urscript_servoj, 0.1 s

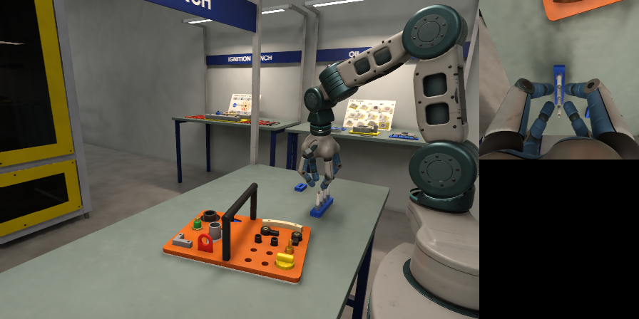R joints 76 -66 5 120 19 51 18, 402 -294 120, 0 -21 -98, 73 -67 14, 32, tips 0 -26 158, 25 0 158, 0 26 158, -26 0 158. Torso joints 591. Base. Camera 131 551 413, 55 -80 -26, -82 -57 1
servoj([1.3309, -1.1502, 0.0945, 2.0942, 0.3249, 0.8863, 0.3192])
rq_move(204)
set_thumb([0.000, -0.026, 0.158])
set_index([0.025, 0.000, 0.158])
set_middle([0.000, 0.026, 0.158])
set_ring([-0.026, 0.000, 0.158])
set_torso([0.591])
set_base([0.000, 0.000, 0.0000])

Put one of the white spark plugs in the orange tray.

servoj([1.3297, -1.1511, 0.0939, 2.0944, 0.3260, 0.8856, 0.3201])
set_index([0.026, 0.000, 0.158])
set_middle([0.000, 0.025, 0.158])
set_base([0.000, 0.000, -0.0001])
